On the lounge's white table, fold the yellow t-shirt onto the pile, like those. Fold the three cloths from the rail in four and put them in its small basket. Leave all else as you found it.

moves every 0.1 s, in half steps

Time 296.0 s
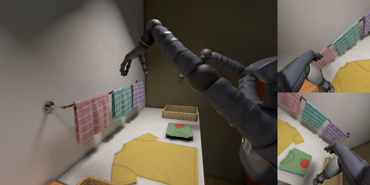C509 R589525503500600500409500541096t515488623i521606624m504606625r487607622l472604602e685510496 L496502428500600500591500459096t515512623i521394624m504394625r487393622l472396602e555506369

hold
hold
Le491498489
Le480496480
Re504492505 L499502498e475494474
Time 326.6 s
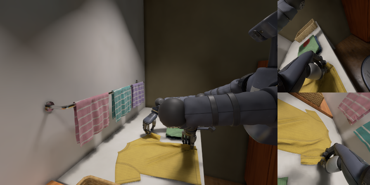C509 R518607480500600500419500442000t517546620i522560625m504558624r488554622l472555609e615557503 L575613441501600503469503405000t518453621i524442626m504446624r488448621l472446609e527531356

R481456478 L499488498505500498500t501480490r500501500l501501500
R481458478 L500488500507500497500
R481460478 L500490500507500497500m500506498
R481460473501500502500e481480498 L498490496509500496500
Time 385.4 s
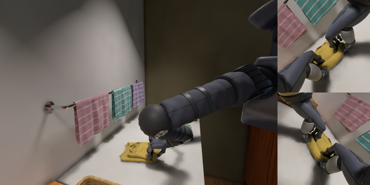C509 R525613447478597496408478467004t517543621i520563625m504562625r487560622l472561609e632551474 L520613422480597511588523457004t517457621i520438625m504437625r487439622l472439609e511533348

Ri500484495m500492497l500499500 L497508499t501481491
R499506503
Rt501520491l500499500
Rr500497500 Ll500501500
Rl500499500 Li500515495
Rt501521490i499483494m501492497
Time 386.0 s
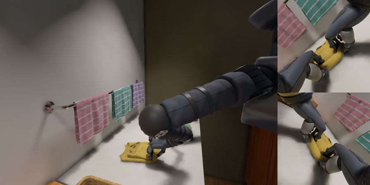C509 R524613447478597496408478467004t517543622i521562625m504561625r487559622l472559609e631551474 L520613422480597511587523457004t517457621i521439625m504438624r487441622l472441609e511533348

Rl501499500
Lr501503500
Ri500483494 Li499515494
hold
R497502503 L497502497m500508497
R494494505501500497500 L493494499498500496500t501480491r500502499
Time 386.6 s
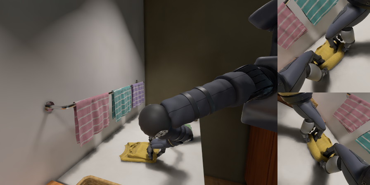C509 R524613447478598496408478467004t517543622i521562625m505561625r487558622l473558609e631551474 L520613422480597510588522457004t517457621i521439625m504438624r488442622l472441609e511533348

R489482505500500496500 L489482500499500494500
R486468504499500494500m500492497 L486470502499498494500m500508497
R486460502499500494500 L484460503499498494500i499516494r500502500l500501500
R486456502499500494500m500492497r501498499l500499500 L486456502499500494500m500509497
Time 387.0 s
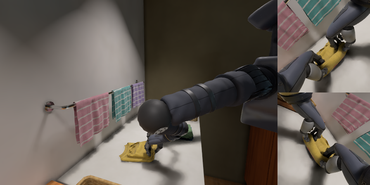C509 R521606448482598496407482467003t517543622i521562625m504561625r487557622l473558609e628547474 L517606422485598510589518458003t517457621i521438625m504438625r488443622l472442609e511529344

R486456502498500495500 L486456502t501480490
R486456502498500496500m500492497 L486458502498500496500
R486458502500500496500 L486458504499502494500i499517494
R487458501500502496500 L488458503499502494500t502479490
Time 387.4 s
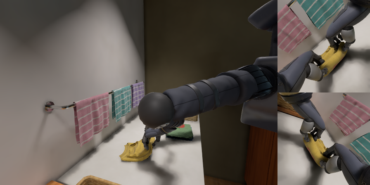C509 R518597449486599495407485467003t517543622i521562625m504560625r488557622l473557609e625542473 L514597423489599509589514457003t517457622i521439625m503439625r488444622l472442609e512523339

R487458501500502496500 L487456501498502496500
R490456502498502496500t501522490i500483494 L487456501498502496500m501509497l500501500
R490458502498502496500e487468499 L488458503500502496500r500501500
R490456502498502496500t501522489i499482494m501492497r500498500 L486458504500502496500
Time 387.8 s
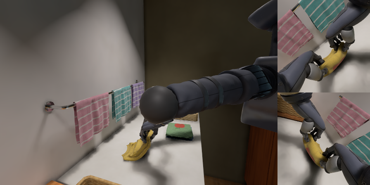C509 R516588449489599495406488468003t518543622i522562626m504560625r488557622l473557609e622536473 L512588423492599509589511455003t517457622i520439625m504439625r488444622l472443609e513518335

R490460502500502496500t501522489m501491497l500499500 L487460501498502496500t502478489i500517494
R492464501500502496500 L489462500
R494468501t501523488i499481493m500491496r500498499 L492470501499502498500
R496478502499502498500m500491496r500498499l500499500 L495478502
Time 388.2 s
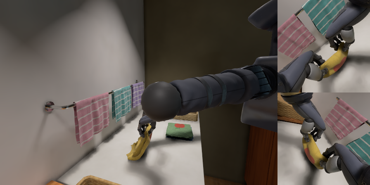C509 R515581449491599495405490469003t517543622i520562626m504560625r488556622l473556609e620531472 L510581423494599508588509454003t517457622i521439625m504439625r488444622l472443609e514515332

R497486503 L496486502499500498500i499518493m500509496r500501500
hold
hold
Rr500498500 Lt501477489l500501500
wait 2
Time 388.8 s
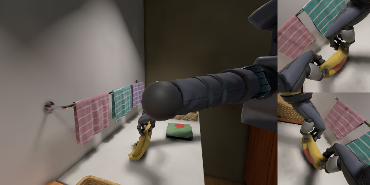C509 R514580449492599494405490470003t517543622i520562626m504560625r487555622l473556609e619530472 L509580423494600508588509454003t518457622i522439625m503440625r487445622l472444609e514515332

R500490500499502498500 L496488502500502500500
R500478500499506498500 L493476503501504497500
R500462500499508498500 L489462505500508496500r500501499
R501452502500510496500 L487452506498510496500
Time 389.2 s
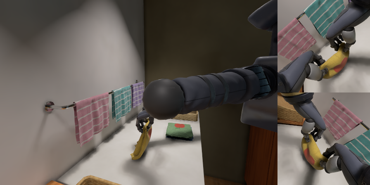C509 R514574450493600494404492474003t517543622i520562626m504560625r487555622l473556609e619527472 L507574424497600508587507450003t518457622i522439625m503440625r487445622l472444609e515513330

R502446504500512496500 L488446508498512496500
R502446504498512495500t502524488 L491446509498514496500
R502448505498514495500e498460505 L493446508499514494500
R502448505498516495500m500491496e497458503 L494448507499516494500
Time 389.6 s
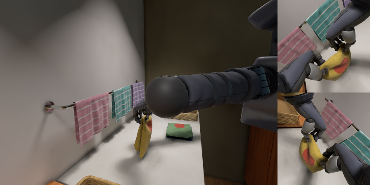C509 R515563450496600494401495484003t517543622i520562626m504560625r487555622l473556609e618519474 L506563426501600507581503442003t518457622i522439625m503440625r487446621l472444609e516511327

R507456506500522496500 L499458507498520496500
R511468506499526498500 L503468507500526500500
R520476504500528500500 L507474510500528500500
R528476505500528500500 L511476515500528500500
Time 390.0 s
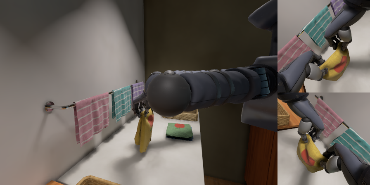C509 R518556451496600494400496503003t517543622i520562626m503560625r487555622l473556609e620513477 L506556428503600506569502428003t518457622i522439625m503440625r487446621l472444609e517510326

R537476503500528500500 L515478519500528500500m501509496
R541480503500528500500 L518478520500528500500
R546480504500528500500e528470527 L521480521500528500500
R547482503499530498500e525466522 L522482523500530500500
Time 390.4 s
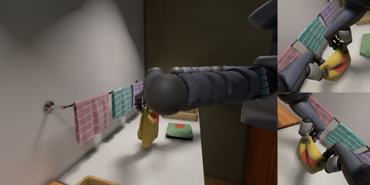C509 R528551453495600495404496526003t516543622i520562626m503560625r487555622l473556609e627505484 L511551433504600505550502413003t519457622i522439625m504440625r487446621l472444609e515511329

R547486503499530498500 L522486525500530500500
R547488501499528498500 L522488525500528500500
R545490502500528500500 L522490525502528499500
R544494500500528500500 L524494524500528500500
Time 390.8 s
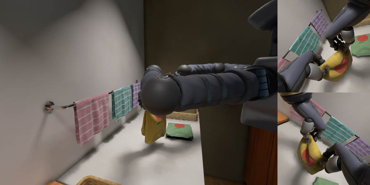C509 R536549453493600496410496544003t516543622i520562626m503560625r487555622l473556609e631502487 L515549438506600504533502406003t519457622i522439625m504440625r487446621l472444609e514512332

R545494497499528498500 L528496523500528500500e488498523
R545496497501530497500 L531496521500528500500e489498525
R546498495501530497500 L536496521500528500500e489500525
R548498494500528500500 L539496522500528500500e489504529
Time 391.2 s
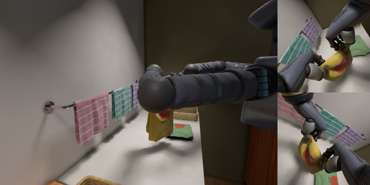C509 R546549452493600497422496562003t516543622i520562626m503560625r487555622l473556609e633499488 L522549442506600503512502401002t519457622i522439625m504440625r487446621l472444609e511512338

R550494495500528500500 L541496523500528500500e490504531
R550496495499528498500 L543498522500530500500e489500534
R548498494499528498500 L541498523500530500500e491502533
R546498495499528498500 L539496524502528499500
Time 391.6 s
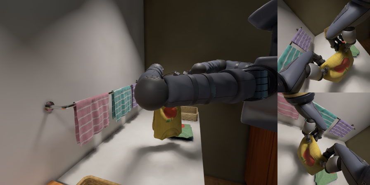C509 R558548451493600499438497579003t516543622i520562626m503560625r487555622l473556609e635497489 L532548448506600501488502401002t519457622i522439625m504441625r487446621l472444609e509513347

R543498498501528497500 L539500524499528498500
R540498502502528499500 L538498525499528498500
R535500504500528500500 L534498526500526500500
R532500507499526498500 L532500527500524500500
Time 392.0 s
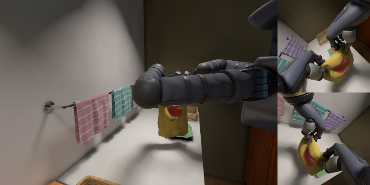C509 R564548452493600500453496588003t516543622i520562626m503560625r487555622l473556609e635496489 L538548453507600500471502404002t519457622i522439625m504441625r487446621l472444609e507514353

R532502512499522498500e506496504 L536502532500522500500
R535506515500518500500e513482505 L538504535500518500500
R535508519500518500500e518470505 L537508538500518500500
R534512522499518498500e519464502 L537512538500518500500
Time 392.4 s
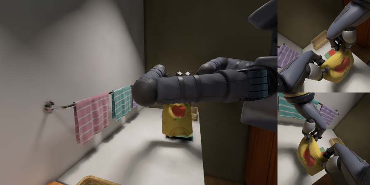C509 R572550457493600501468497595003t516543622i520562626m503560625r487555622l473556609e638491490 L547550462507600498456501410002t520457622i522439625m504441625r487446621l472444609e506516368

R528514523499516498500e516468502 L532514536502516499500
R522514521500514500500e512484503 L526514532502514499500
R516510517502512499500 L518512525500512500500
R510508513502508499500 L512510517500508500500
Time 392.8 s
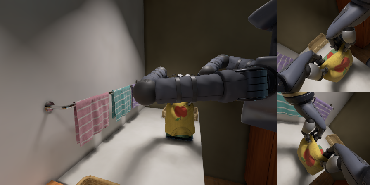C509 R576552460493600502476496597003t516543622i520562626m503560625r487555622l473556609e640489491 L551552467507600498449502414002t520457622i522439625m504441625r487446621l472444609e507517374

R506504508500504500500 L504504509
hold
hold
hold
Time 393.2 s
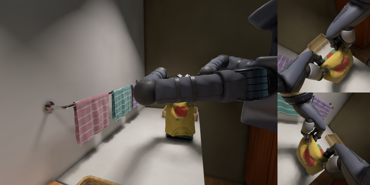C509 R576552461493600502477496597003t516543622i520562626m503560625r487555622l473556609e641490492 L551552468507600498448502415002t520457622i522439625m504441625r487446621l472444609e507518376

hold
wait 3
R502506504 L502506504
R502512510 L502512510
R506520519 L506520519
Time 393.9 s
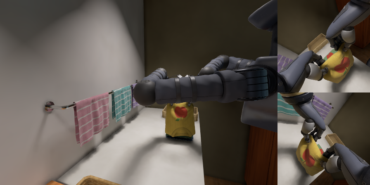C509 R576553462493600502477496597003t516543622i520562626m503560625r487555622l473556609e641490492 L551554469507600498448502414002t520457622i522439625m504441625r487446621l472444609e507518376

R509526525 L509524525
R508528527 L510528526
R508526527 L508526527
R508526527498502501500 L508526527498502501500
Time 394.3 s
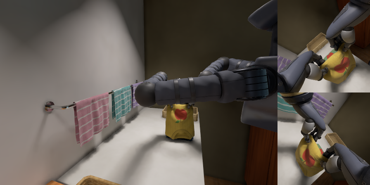C509 R578560468493600502477497597003t516543622i520562626m503560625r487555622l473556609e645494496 L553560475507600498448502415002t520457622i522439625m504441625r487446621l472444609e509521383

R511526528 L509524529
R511524530498500501500 L510524531497500503500
R510522531496500502500 L510524531496500502500
R510522531495500502500 L510522531496500502500
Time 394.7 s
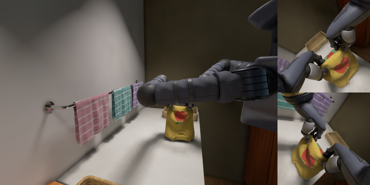C509 R580565474492600499477499597003t516543622i520562626m503560625r487555622l473556609e651498499 L555565481506600495448499415002t520457622i522439625m504441625r487446621l472444609e511523391

R510522531494500501500e528508514 L510522531496500502500e511500534
R510522531496500500500 L509522529496500502500
R510522531496500502500 L511522528496500502500
R511524528496500502500 L511524528496500502500
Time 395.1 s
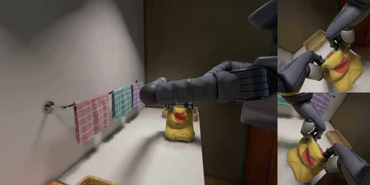C509 R581569480492600496477502597003t516543622i520562626m503560625r487555622l473556609e655499501 L556570487505600492448496415002t520457622i522439625m504441625r487446621l472444609e513524397

R511524528495500502500 L510524531496500502500
R509526529495500502500 L509524529495500502500
R510526531 L509526529495500502500
R509526529496500502500 L509526529496500502500
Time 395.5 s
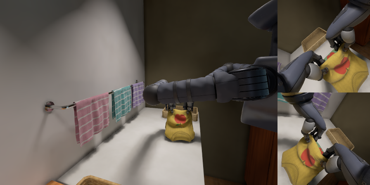C509 R583575486491599493477505597003t516543622i520561626m503560625r487555622l473556609e661503504 L558575493504599489448492415002t520457622i522439625m504441625r487446621l472444609e517526404

R509524529494500501500 L508526527496500502500
R511526528494502501500 L508526527495500502500
R510526526495500502500 L508526527495500502500
R508526527495500502500e522510505 L509526529495500502500
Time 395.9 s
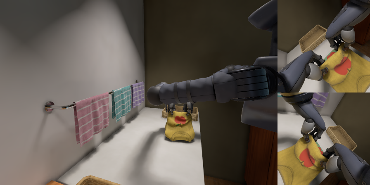C509 R585580492490599488477509597003t516542622i520561626m503560625r487555622l473556609e666507506 L560581499503599485448488416002t520457622i522439625m504441625r487446621l472444609e521528411

R508526527495500502500e520508504 L509526529495500502500
R508526527495500502500 L508526527495500502500
R510528526494500501500 L507526525496500502500
R510528526494500501500 L509528525495500502500
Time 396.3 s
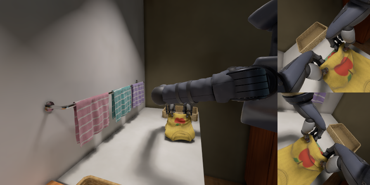C509 R587586498489598484476513596003t516542622i520561626m503560625r487555622l473556609e671510506 L561586505501598481448484416002t520457622i522439625m504441625r487446621l472444609e527530418

R508528527495502502500 L508528527495500502500
R508528527495502502500 L508528527495500502500
R508526527496500502500 L508528527496500502500
R510526526496500502500 L508526527496500502500
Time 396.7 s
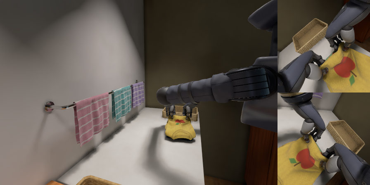C509 R588592504487597480477516596003t516542622i520561626m503560625r487555622l473556609e674513507 L563593510500597476448480417002t520457622i522439625m504441625r487446621l472444609e535532426

R510528526495500502500 L510526526496500502500
R508528527495500502500 L510528526495500502500
R507528525494500501500 L507530525495500502500
R508526523e504506500 L506526524496500502500
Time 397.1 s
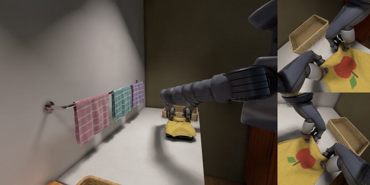C509 R590598509486596476476520595003t516542622i520561626m503560625r487555622l473556609e677517507 L564599516499596473448476418002t520457622i522439625m504441625r487446621l472444609e545534433

R506524519496500502500 L505524520496500502500
R504518514 L505518515
R504514509498500501500 L502512510498500501500
R502508505 L501508506
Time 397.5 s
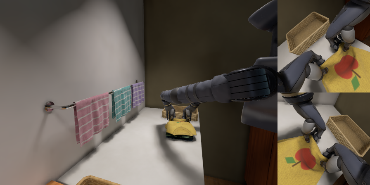C509 R591602512485596474476522595003t516543622i520562626m503560625r487555622l473556609e678519507 L565602519499596470449474418002t520457622i522439625m504441625r487446621l472444609e555534438

hold
hold
hold
R501504502
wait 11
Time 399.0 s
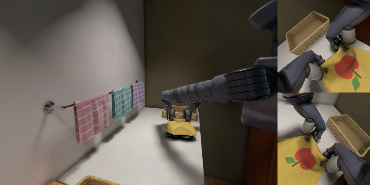C509 R591602512485595474476522595003t516543622i520562626m503560625r487555622l473556609e678519507 L565602519499595470449474418002t520457622i522439625m504441625r487446621l472444609e556534439

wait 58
R501504502
R502504504 L502502504
R504502505 L504502505
R505502506 L507502506
R506502508 L505502506
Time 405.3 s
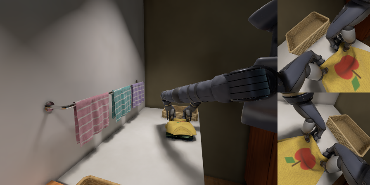C509 R591602513485595474476522594003t517542622i520562626m503560625r487555622l473556609e679519507 L566602520499595470449474418002t520457622i522439625m504441625r487446621l472444609e557534439

R505502506 L505500506
R504500505
R503500503t502521490i500483494 L503500503t499479490i498517494m501507497
R503500503t501516493i500486495m501493497 L502502504t498483493i498515495m501506498
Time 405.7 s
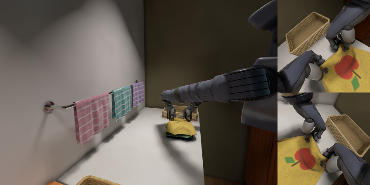C509 R592602514485595474476522595003t517543622i520562626m503559625r487555622l473556609e679518507 L566602521499595470449474418002t520457622i522439626m504441625r487446621l472444609e559534440

R502502504502500499500t501514495i500487496m501494498 L502502505502500499500t498485494i498514496
R502502505504500498500t500509497i500489497m501495498r500501499l500501500 L502500505504500498500t497490496i499511496m500504498r500499500l500499500
R502502505504500498500t499498500i501496499m500500499r500505500l500506500 L502500504504500498500t496502500i500504499m500500499r500494500l500494500
R500500504504500498500t498491501i501500499m500502499r500508500l500507500 L499502503504500498500t496509501i500499499m500497500r500492500
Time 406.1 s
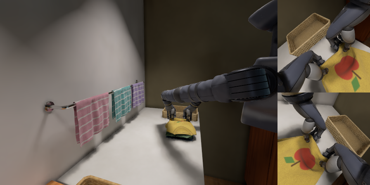C509 R592602515486596476476520595005t517541623i520561626m504560626r487556622l473557609e679518507 L567602522499596472448476418004t519459623i521439626m504441625r487444621l472442609e559534440

R500500504504500498500t498490501l500507500 L500502504504500498500t496511502m500496501r500493500l500493500
R502500504504500498500t498488501i500504499m500505500r500507500l500507500 L502500504506500499500t496512501i500495499m500494500r500494500l501493500
R501500502504500500500t498490501i500505500 L502500504t496511501r500496500
R500500500504500500500t498489500i500505500m500505500r500505500l500506500 L499500503504500498500t497511500i500495500m500495500r500495500l500494500
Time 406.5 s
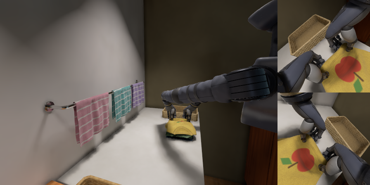C509 R593602516487597479476517596022t515528624i521565625m504565625r487565622l473567609e679518507 L567602523500597475448479417023t515473624i521435625m504435625r487435621l473433609e557535439

R501500502504500498500t499490500i500504500m500504500r500504500 L502500504504500498500t498509500i500496500r500495500l500496500
R502500504504500498500t499491500i500504500m500505500r500505500l500505500 L499500503504498498500t498509500i500496501m500496501r500495500l500495500
R500500504505500498500t499492500i500504500m500505500r500505500l500504500 L502500504504500498500t499507500i500496501m500496500r500495500l500496500
R502498510507500497500m500503500 L502498510507500497500
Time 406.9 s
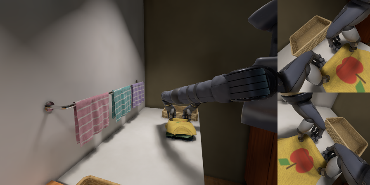C509 R593602516488598482477515596036t514519624i521569625m504570625r487570622l472572609e679518507 L567602523501597478448481416036t514482624i521430626m504431626r487430621l473428609e556535438

R506496517510500498500t500495500i500504500m500503500r500503500l500504500 L506496517512500497500t500504500i500497500m500496500r500497500l500496500
R506486517518500496500t500497500 L506488517518500496500r500498500e475500489
R506474513524500494500t500499500 L504476514522500495500t501500500l500498500
R502462504521500493500t500503500 L500462504521500493500t501498500
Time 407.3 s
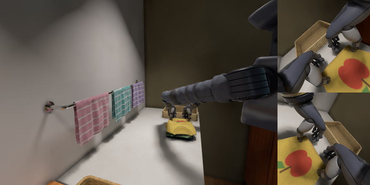C509 R594599520491599493477504597043t514515624i521573625m504573625r487573622l472576609e678516507 L569599527504599489448493415043t514485624i521428626m504427626r487427621l472424609e551535436

R498454496515500495500t501505500e489472500 L498454496517500494500t501495500
R497450493510496498500t501505500e496468502 L498450490509496496500
R499452492505494498500 L499452487504494498500t501496500
R498456490502492499500 L497454484502492499500t500498500
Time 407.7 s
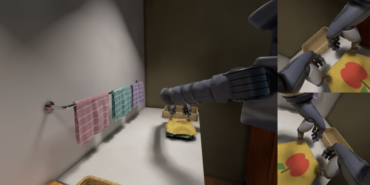C509 R594589519493600502475497597038t515520624i521573625m504573625r487573622l472576609e677510507 L568589526506600498450501414039t515481624i521427626m504427626r487427621l472425609e541533430

R496458486500492500500 L495458480502492499500
R495460485500494500500 L492462477500494500500
R496466486500494500500e506476499 L493466479500496500500
R496474491e499478498 L495474485499496498500
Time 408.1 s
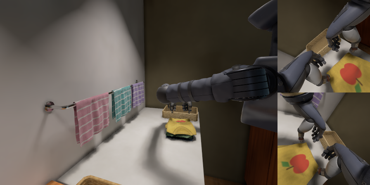C509 R593581517493600502470496595038t515520624i521573625m504573625r487573622l472576609e679505507 L567581522506600499454502411038t515480624i521427626m504427626r487427621l472425609e533529425

R498482495 L498484490
R498492496500498500500 L498490495498498501500
hold
L502500499500500500500
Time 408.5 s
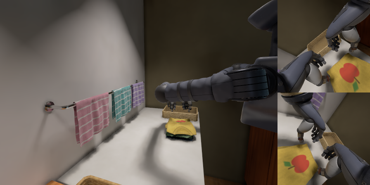C509 R593578516493600502468496595038t515520624i521573625m504573625r487573622l472576609e679504507 L566579520506600499456502410038t515480624i521427626m504427626r487427621l472425609e532528424

hold
Rt500499500i500501500m500502500r500502500l500501500 L500500500
R495500509499494498500 L495492498500496500500
R489502520499486498500t500497500i500503500m500504500r500504500l500504500 L490484493501492502500
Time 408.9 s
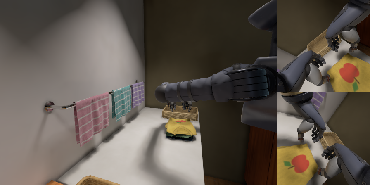C509 R592579516493600501467497594040t515519624i521574625m504574625r487575622l472576609e679504507 L566578520507600499456502410038t515480624i521427626m504427626r487427621l472425609e531528423

R483504534499478498500 L481476487502488504500e477476484
R478508543501472497500t500496500i500504500m500504500r500504500l500504500 L473472479500486504500e471470476
R476510544501470497500t500496500i500504500m500503500r500503500l500503500 L469468475499484503500
R478514539500468496500t500496500i500504500m500503500r500504500l500503500 L467468471499484503500
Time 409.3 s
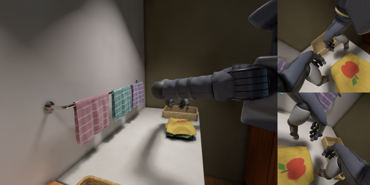C509 R588580524496600500450498586047t515516624i521578625m504578625r487579622l472581609e679504507 L561572516504600500466501406038t515480624i521427626m504427626r487427621l472425609e526523419

R481514535500468496500t500496500i500504500m500504500r500504500l500504500 L464468468500484504500
R484516532501468497500t500496500i500503500r500504500 L462470465500484504500
R488518523501470497500t500495500i500504500m500505500r500504500l500504500 L459470464500482504500
R492520517501470497500m500503500 L458468462500482504500
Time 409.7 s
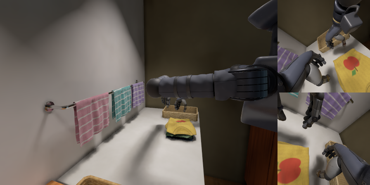C509 R584584531499600499431500572056t515511624i521582625m504583625r487583622l472585609e677506507 L553566509501600500478500403038t515480624i521427626m504427626r487427621l472425609e519518410

R495518509502472499500t500496500i500504500m500504500r500504500l500504500e494506501 L460470461503480503500
R497520503502478499500i500503500m500503500 L459472459507478501500
R500520500502482499500t500497500i500503500m500503500r500503500l501501500 L459474457510474502500e471480445
R499524498500482500500t500497500i500503500m500503500r500503500l501501500 L455474454510472502500e472486438
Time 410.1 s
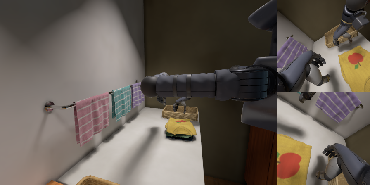C509 R583588532500600500419500559064t515507624i521586625m504587625r487587622l472589609e677508507 L544560500499600505494505400038t515480624i521427626m504427626r487427621l472425609e513515399

R502528499500482500500i500503500l500502500 L454474453512472501500e475494435
R500530500500484500500t500497500i500503500m500503500r500503500l500503499 L451474450512472501500e477494434
R501536497500484500500l500502499e494520501 L449478446512472501500e480492432
R501536497500484500500t500497500i500503500m500503500r500503500l500504499 L448476443512472501500
